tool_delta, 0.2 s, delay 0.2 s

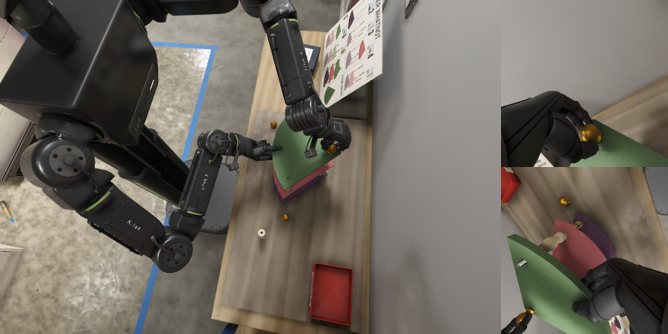R 24 707 306, 99 -2 14, 2 100 1, 7, tips 13 30 104, 21 49 105, 6 49 105, -9 36 47, -18 35 42. L 175 678 295, -1 100 0, -100 -1 -7, 20, tips 12 -22 104, 20 -54 105, 5 -54 105, -9 -34 49, -18 -34 44. Base. Camera 941, -8 94 34, 100 8 0

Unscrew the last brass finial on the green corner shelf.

R501500500500500500493t502519492i498493497m499490495r500500500l500500500 L501500500500499488486t500499500i500500500m500500500r500499499l500499499 B500500500
